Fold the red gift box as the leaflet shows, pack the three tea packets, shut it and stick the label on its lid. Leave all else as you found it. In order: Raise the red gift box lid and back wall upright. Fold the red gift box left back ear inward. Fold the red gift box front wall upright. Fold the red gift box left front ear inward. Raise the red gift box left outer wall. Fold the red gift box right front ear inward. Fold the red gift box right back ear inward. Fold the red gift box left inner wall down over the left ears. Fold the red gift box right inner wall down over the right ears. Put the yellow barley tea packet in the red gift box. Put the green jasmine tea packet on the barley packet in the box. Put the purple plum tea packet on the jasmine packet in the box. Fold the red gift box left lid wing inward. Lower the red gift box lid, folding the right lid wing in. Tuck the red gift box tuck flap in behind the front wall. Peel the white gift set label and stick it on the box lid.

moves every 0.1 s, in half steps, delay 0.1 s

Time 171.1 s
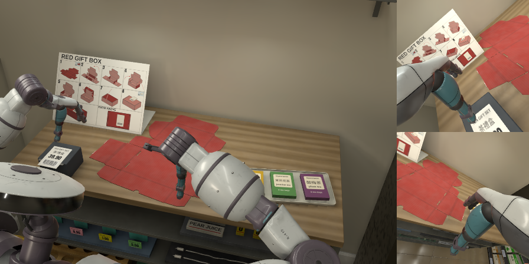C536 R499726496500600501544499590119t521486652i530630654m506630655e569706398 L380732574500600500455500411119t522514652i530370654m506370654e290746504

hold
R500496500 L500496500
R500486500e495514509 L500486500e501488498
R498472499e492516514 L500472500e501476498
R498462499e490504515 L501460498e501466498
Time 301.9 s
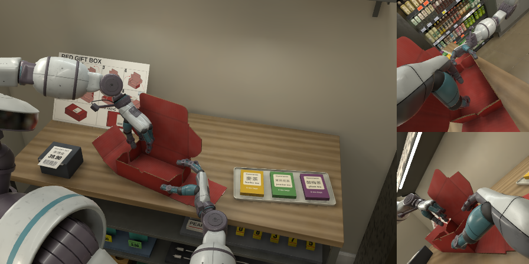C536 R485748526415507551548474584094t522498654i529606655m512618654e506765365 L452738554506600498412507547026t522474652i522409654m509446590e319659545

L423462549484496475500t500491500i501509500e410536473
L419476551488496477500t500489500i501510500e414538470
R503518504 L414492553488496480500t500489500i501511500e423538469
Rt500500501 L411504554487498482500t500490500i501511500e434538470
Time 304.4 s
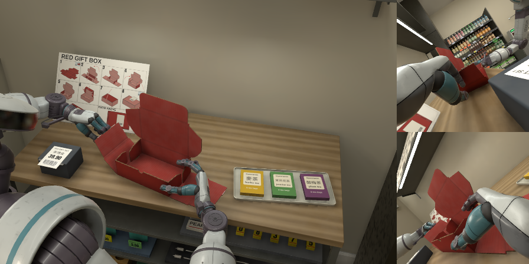C536 R484748526414507551548474584097t522495653i529607655m512618654e505765365 L412747576563573474433568528005t522460654i524424655m509446593e285701527

L505504507
L504504505
hold
hold
L516486500t500501500i500499500
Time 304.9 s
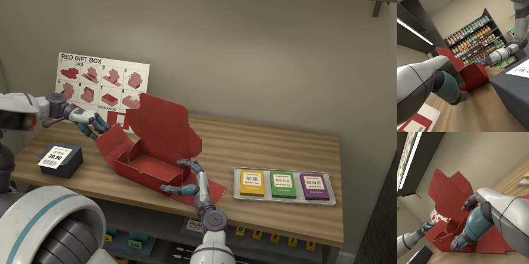C536 R484748526414507551548474584097t522495653i529607655m512618654e505765365 L412747577563573474433568528005t522460654i524424655m509446593e286701527

R503518506t499505501i500498500m494496501 L531470494t500505500i499495500e510510503
Rt500509501i500496500m494495501 L539466487t500507500i499493500e509526496
Rt500510501i500495500 L540472481e510532494
Rm493495500 L545472477500500500500e514532496
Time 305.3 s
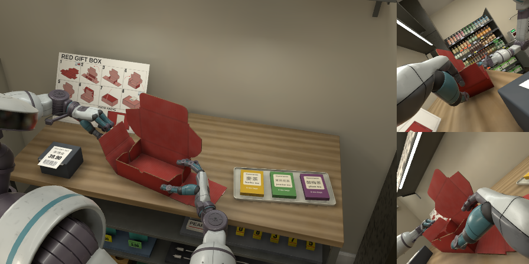C536 R485749526414507551548474584093t522498654i529605655m513617654e505765365 L417742575563573474432568528011t521464654i523420655m509446593e287703527

L550476475i499498501e518536496
R504516505t500506500i500499500 L554484473e523542495
Rm493495500 L557488472i499498500e526534498
L557496472e525520505
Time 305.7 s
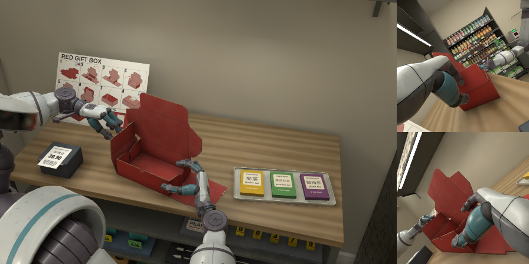C536 R485749526415507551548474584088t522501654i529602655m513617654e505765365 L426737570563573474432568528016t521467653i523417655m509446593e291711526

Rt500504501 L554504473500500500500e524512506
Rt500502501i500501500 L537518482503500506500e518500508
Rt500501500i500502500m493496501 L523530492507500513500
Rt500501500m493497501 L510526499506500515500
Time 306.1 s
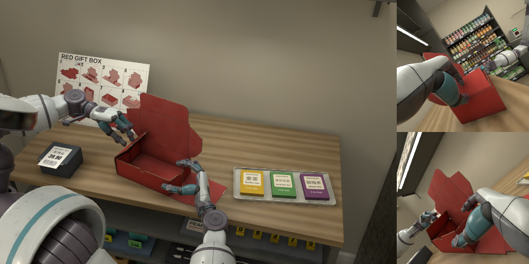C536 R485748526414507551548474584088t522500654i529602655m513616654e505764365 L437736563562574474432567529015t521467653i523418654m509446593e296713527

Rt500504500i501500500m493496501 L504516502503500511500
Rt500505500i500499500m493495500 L501510503
Li500503500
Rt500504500
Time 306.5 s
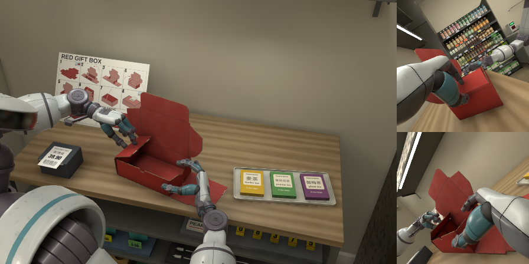C536 R485749526414507551548474584089t522500654i530603655m513617654e505764365 L438739562556580476427560531017t521467653i522413655m509446593e297711529

Rt500502501 Li500505500
Rt500501501i500501500m493496501
Rt500501500i500502500 Li500505499e496482507
Li501505499e492460514
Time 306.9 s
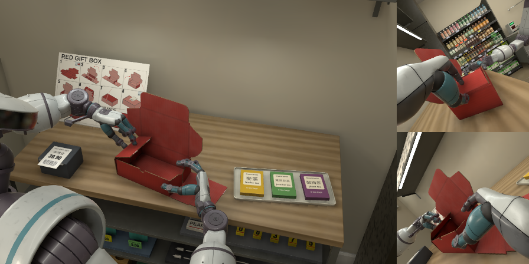C536 R485748526414507551548474584089t522500654i529602655m513616654e505764365 L438739562556580476427560531017t521467653i522414656m509446593e296711529

Rt500505500i500499500m493495500 Li501505498e491452516
Rt500507501i500497500m493494500 Le494452515
Rt500504501i500498500m493495500 Le495454513
Rt500503500 L500506504e498454512
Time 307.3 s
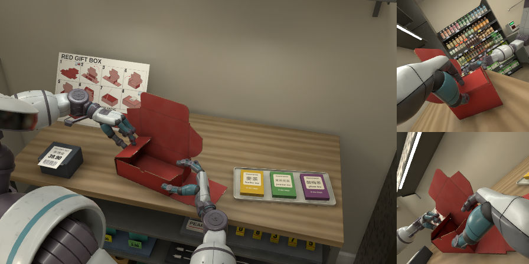C536 R485748526414507551548474584088t522501654i529603655m513616654e506765365 L438739562556580476427560531016t521467653i523417654m509446593e295702532

Rt500502500i500501500 Lt501500499i500502500e499456511
Rt500501500i500502500m493496500 Le500456512
Rt500501500 Lt501499499i499500500e502454513
Rt500501500 Lt500495500i500502500m500500499e503456511
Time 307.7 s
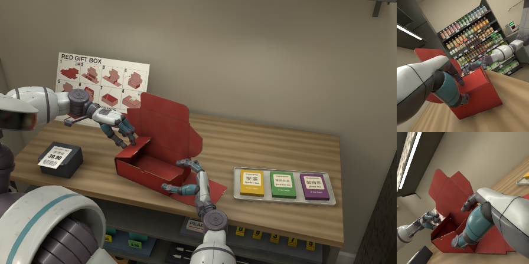C536 R485748526414507551548474584089t522500653i529603655m513616654e506765365 L438740562556580476427561531015t522467653i523418654m509446593e295693534

Ri500501500 Lt500492499i501506499m500501496e504460509
L500506504i501505499
Rt500501500 Lm500500496e501486503
Lt500497500m500500496
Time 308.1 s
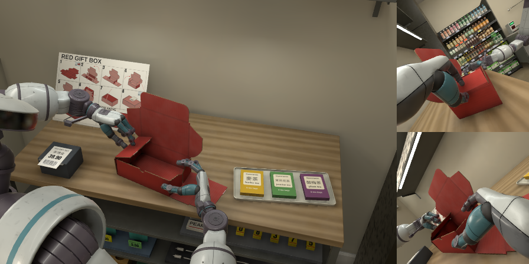C536 R485748526414507551548474584090t522500653i529604655m513616654e506765365 L438740563556580476427561531009t522463652i523420654m509446590e296685536

Lt500500501i500501500m500500496
Li499500500m500500497
Rt499500500 Lt500501500m500499499
L505506503501500503500t500498500i500503500m500499502
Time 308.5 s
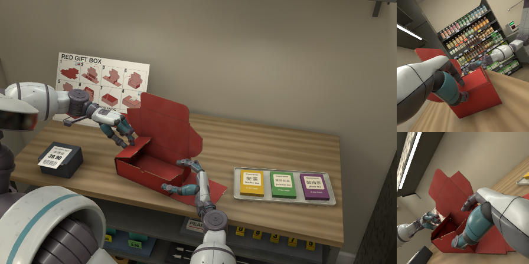C536 R485748526414507551548474584090t522499653i529604655m513616654e506765365 L437740563556580476427560531009t522462653i523419654m509446585e296684536

L507518499505500512500t500497499e505494503
Rt500501500i500501500 L509530496509500521500t500496499i501504499m500500503e509492505
L509532496509500521500i501506499e511492506
L508524498507500516500e511494506
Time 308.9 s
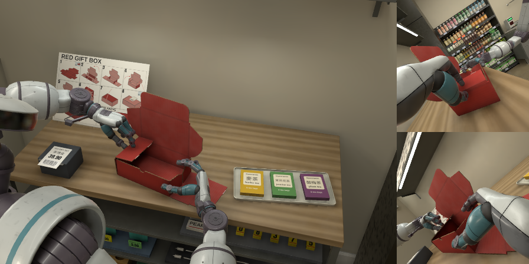C536 R485748526414507551548474584091t521499653i529604655m512616654e506765365 L438742562550584479422554533007t521459652i523418655m509445587e297683537

L507520499506500515500i501506499e510498503
L507520499504500514500
L507522499503500511500
L507524499504500509500t500498500e510506503
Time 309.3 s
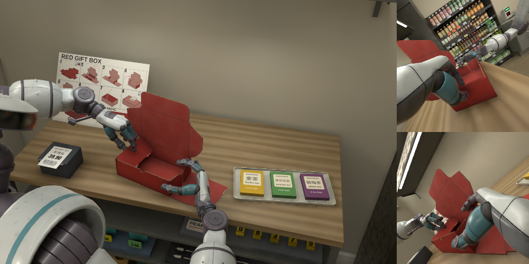C536 R485748526414507551548474584091t522499653i529605655m512616654e505764366 L439745562541590483417544535005t522459652i523421654m509446588e299682538

L507526499504500509500i500503500
L506528501502500508500t501497499i500503499
L505526503502500508500t501496499i500505499
L505524503503500506500t502495499i501506499
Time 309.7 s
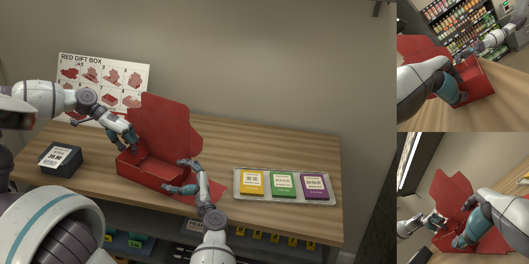C536 R485748526414507551548474584091t522499653i529605655m512617654e505764366 L439749561536592485415538536005t521459652i523421654m509446588e301682539

L506520501502500505500
L504522502502500505500t501494499i501507499m500500499
L504526502502500505500t501493499i501508498
L504528502501500507500t501493498i501509497
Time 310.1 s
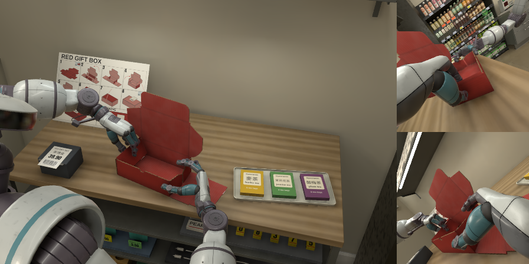C536 R485748526414507551548474584091t522499653i529605655m512617654e505764366 L439750562532594487414535536004t522458652i524422654m509445587e302681539

L504532502t501492498i502510497m500501499
R502518505 L504534502500500504500
R502518505 Lt501491498i502511497
Ri500508500m494496501 Lt501490497i501512496m500501500
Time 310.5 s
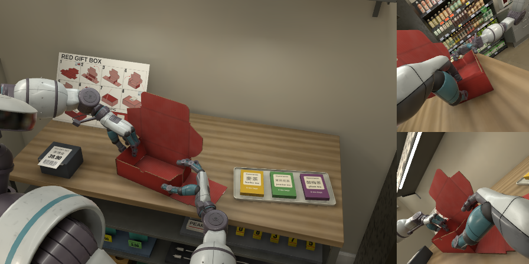C536 R485748526414507551548474584091t522499653i529605655m512617654e505764366 L439751562530595489413532537003t522457651i524422654m509445585e303680540

hold
Lt501488497i502514496m500501499
Rt500504501i501500500m493494500 L504530502498500504500
Rt500507501i500497500m493493500 L506524501500500509500t501487496i502515495
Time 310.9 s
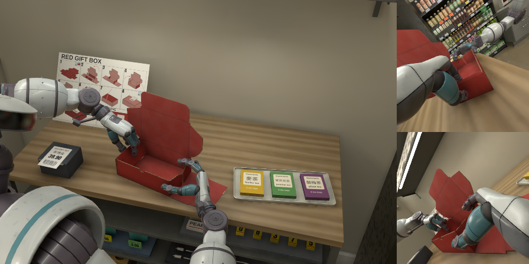C536 R485748526414507551548474584095t522499653i530612655m512618654e505764366 L439751562529595489412531537003t522457651i524423653m509444585e303679540

Rt500508501i500488500m494492500 L510516503503500515500t502486496i503516495e524472511
L511506504506500517500e527460513
L511500504506500517500t501488496i502513496e532458513
Rt500505501i500499500 L514502503507500520500t500495499i500504499e534458512
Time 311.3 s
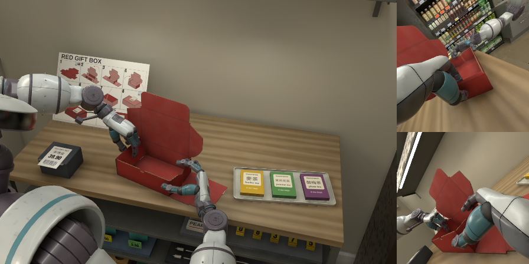C536 R485748526414507551548474584088t522501654i530602655m512617654e506765366 L440750562521598492410522538002t523457652i525424653m509446584e307673542

Rt500503501i500501500m493494501 L515508502508500523500t499499499i499499500m500499500
Rt500502500i500502500m493495501 L515512497510500524500t499499499i499498500
Rt500501500i500503500 L517514498512500525500i499497500
L517516498510500524500t500498499
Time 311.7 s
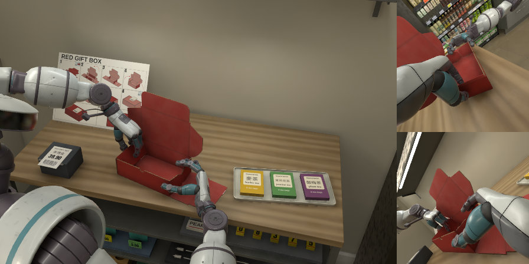C536 R485748526414507551548474584088t522501654i530601655m512617654e506765366 L441751561506600498408506539007t522461652i524423653m509445584e314665544

Rt500501500 L514518499510500524500t500498499i499497500e557458509
L513518498510498524500t500496499
Rt500503500 L512516500510500524500i500498500
L509516500507500520500t501493498
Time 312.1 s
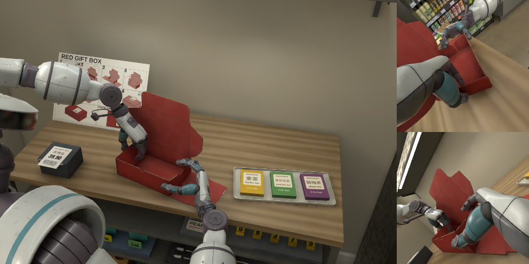C536 R485748527414507551548474584090t522499653i530604655m512617654e506764366 L443753561488599505408487538013t521465652i523419653m509445584e326656546

L509512500506500515500t501494499m499501509
Rt499501500 L504510502t502481495i502514497m500501506
L501508503t503469490i504527491m500501500
Rm493496500 L498506504t504464487i505530489
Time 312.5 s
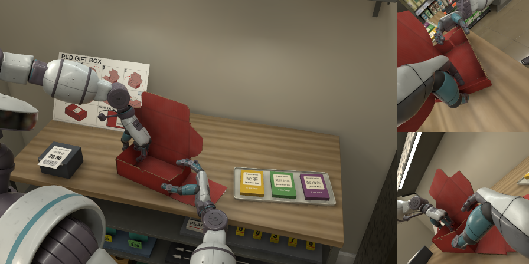C536 R485748526414507551548474584090t522500653i530604655m512617654e505765366 L443754561478597509410476537012t521465652i524419653m509446590e333652546

Rt500501500i500501500 L498504504m500500496
L501504503i505528489m500500496
L501504503
Rt499500500 L498502504m500500496
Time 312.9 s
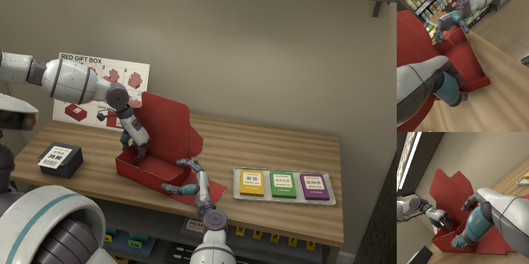C536 R485748527414507551548474584091t522499653i530604655m512617654e506765366 L442754561478597509410476537005t521459652i524423653m509446585e332652546

L495502504m500500496
L495502504
L494502506i505529488m500500497
L494500506
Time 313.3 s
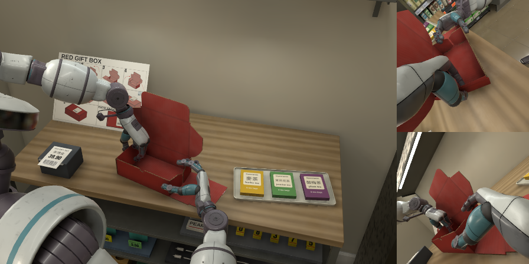C536 R485748526414507551548474584091t522499653i530604655m512617654e506765365 L442754561478597509411476538005t521459651i524422653m509444582e331652546

L494500506
hold
hold
hold
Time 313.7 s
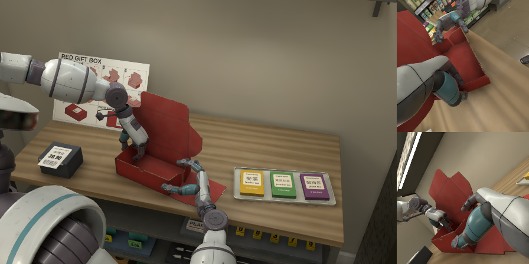C536 R485748527414507551548474584091t522499653i530604655m512617654e506765366 L441754562478597509411476538005t521458651i523422653m509443581e330652546

L504502505t502485495i503515495m500500499e509494500
L511502504500500500500t500501500i500501500m500500501e513494501
L516502504501500503500i500499500m500500501
L517508502502498508500
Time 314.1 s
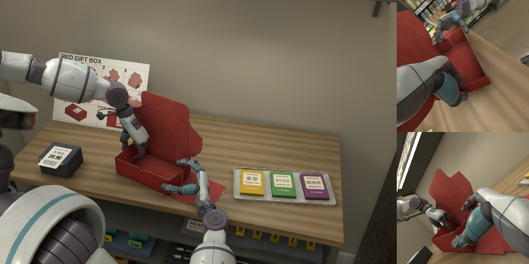C536 R485748527414507551548474584091t521499653i530604655m512617654e505764366 L442754562477597510411475538009t521462652i524422654m509443581e332651546

Ri500509500m493496501 L515510502505498512500t500497499i500499500
L512510500506500515500t500496499i499498500
Rt500502501i500505500 L510510499507500513500m500500499
Rt500506501i500498500m494494500 L509508500506500510500i500501500m500502511
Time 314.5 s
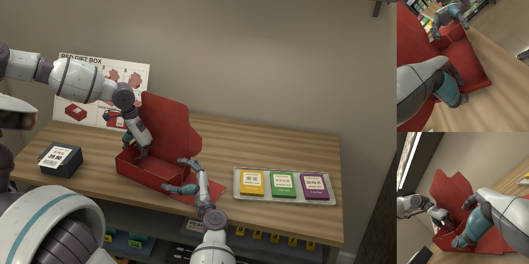C536 R485748527414507551548474584096t521499653i530612655m512618654e505764366 L443755562469594513413467536015t521467653i523420653m509443581e338649546

Rt500508501i500496500m494493500 L504506500t502480495i502515496m500502508
Ri500488499m493492500 L504504502t504466490i505527491m500501503
Rt500507500 L502504501500500504500t504463487i505530488m500500496
L502502501
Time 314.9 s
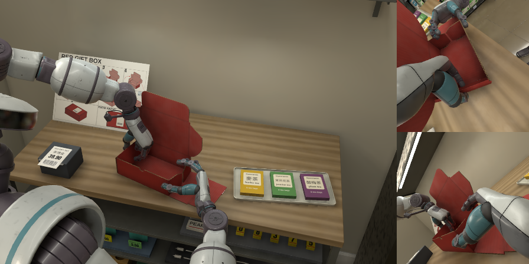C536 R485748527414507551548474584088t521502654i530603655m512618654e505764366 L442755563467593514414464535006t522462652i524425653m509445588e340648546

Rt500504500i500499500 L502502501m500500496
Rt500502500i500502500m493494500 L501502503501500503500t503470489m500500496
Rt500501500i500503500 L501502503m500500496
Rt500501500 L501502503i505527489m500500496
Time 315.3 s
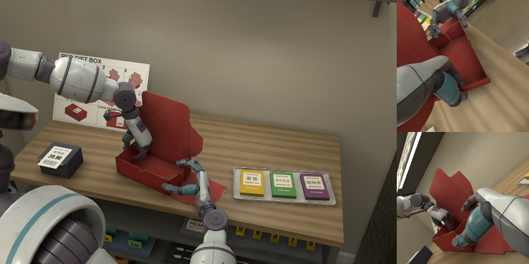C536 R485748526414507551548474584087t522501653i530600654m512617654e505764366 L442755563467593514414464536003t522459651i524425653m509445583e340648546

Rt500500501i500502501m493495501 L498502504
L497502505t503472489i505528488m500499498e505488498
Ri500501500
Rt500502500 L499504502t502472489i503532486
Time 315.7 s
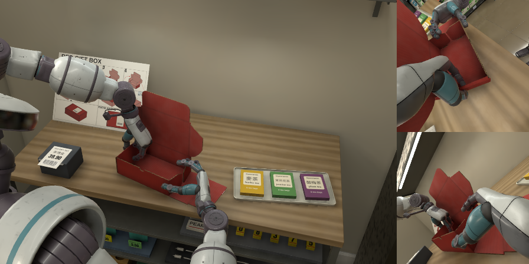C536 R485749526414507551548474584090t522500654i530604655m513618654e506765366 L442754563467593514414464536001t524456651i530425654m509445579e339647546

Rt500506500i500497500m493493500
Rt500508500i500496500m493492500 L496504503
hold
Rt500504501i500499500 Lt506473489
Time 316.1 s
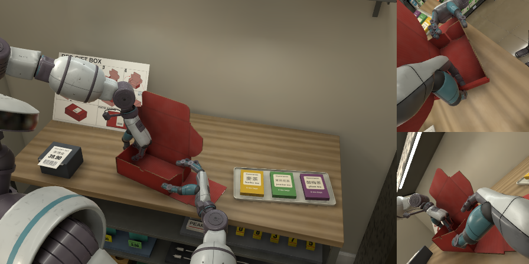C536 R485748526414507551548474584087t522502654i530601655m512618654e506765366 L441754563466593514414464536000t521455651i526426653m509444579e339647546

Rt500502500i500502500m493493500
Rt500501500m493494501
Rt500501500i500503500
Rt500501500
Rt499500500 L501502503500500500500
hold
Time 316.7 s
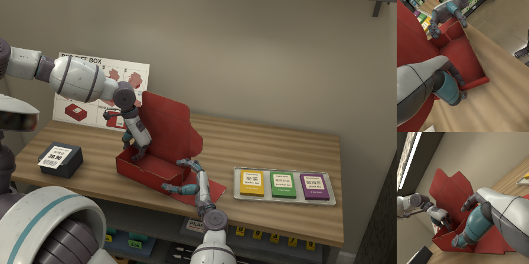C536 R485748527414507551548474584089t522501654i530603655m512618654e506765366 L441754563466593513414464536000t521455651i526426653m509444578e340647546

Rt500501500
hold
Rt500501500 Lt507474490i503528488
Rm493495500 Lt507480493i502522491
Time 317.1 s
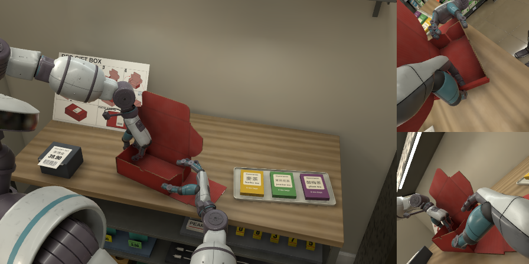C536 R485748527414507551548474584090t522500653i530603655m512618654e506765366 L441754563467593513414464536000t521456651i526426653m509444578e339647546

Ri500501500 Lt505486496i499517494
Lt503490497i498513495
Lt505492498i500510497
Rt499500500 L499492506498500492500t505494499i500508498
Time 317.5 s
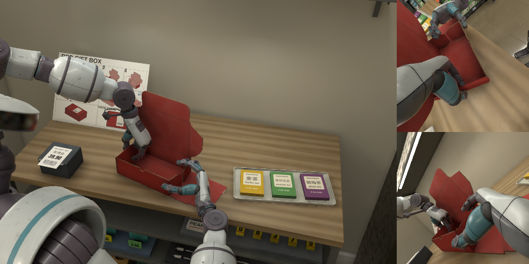C536 R485748527414507551548474584090t522500653i530604655m512618654e506765366 L441754562467593513414464536001t521457651i525425654m509444579e339647546

L494478506494502478500t505494499i500507498
L490478506490502469500t505494499i501508498
L488488505485500464500i501506498e416546495
L490500506484500464500t501494499i500504499e422560493
